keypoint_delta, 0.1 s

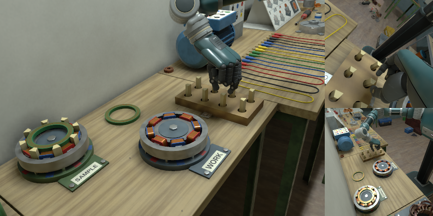R 135 342 655, 1 100 0, 80 0 -61, 12, tips 15 28 124, 15 66 125, 6 43 74, -10 40 66, -22 39 59. Base. Camera 418, -3 51 86, 100 6 0

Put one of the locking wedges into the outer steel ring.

R500506500503501497497501503t501504500i500497500m500500500r500500500l500500500 B500500500
